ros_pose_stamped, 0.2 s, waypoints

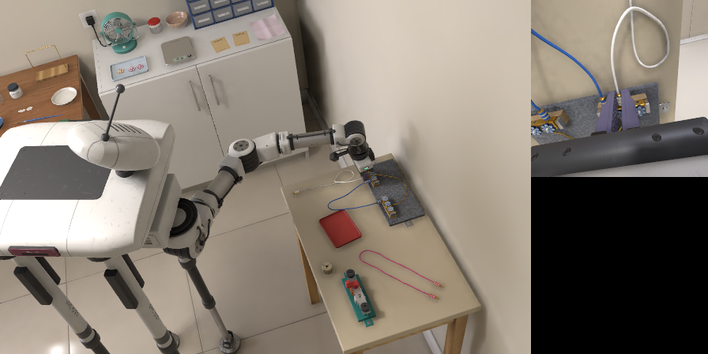R 737 432 40, 10 5 -99, -38 92 1, 8. Base. Camera 810 -920 1623, -20 64 -75, 98 12 -16
pose: {position: {x: 0.7375, y: 0.4325, z: 0.0399}, orientation: {x: -0.195, y: 0.979, z: 0.015, w: 0.056}}
gripper: {position: 0.0077}
base: {forward: 0.0000, left: 0.0000, turn_left: 0.000}

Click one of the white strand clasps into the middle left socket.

pose: {position: {x: 0.7420, y: 0.4349, z: 0.0408}, orientation: {x: -0.194, y: 0.979, z: 0.017, w: 0.064}}
gripper: {position: 0.0000}
